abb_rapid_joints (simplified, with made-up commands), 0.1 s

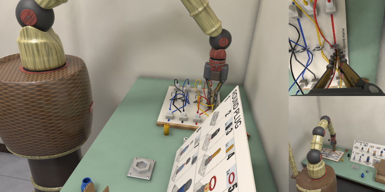R joints -3 46 22 72 0 40 108, 715 40 36, 0 0 -100, 97 -25 0, 1. Torso joints 254. Camera 468 -887 531, -4 89 -45, 100 4 0
MoveAbsJ [-3.3,45.9,21.7,72.5,-0.1,39.7,108.1], v10, fine, tool0;
g_MoveTo 1.3;
Set_torso [254.4];

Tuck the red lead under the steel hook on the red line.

MoveAbsJ [-2.2,47.6,20.7,70.3,-0.2,41.2,105.6], v100, fine, tool0;
g_MoveTo 0.0;
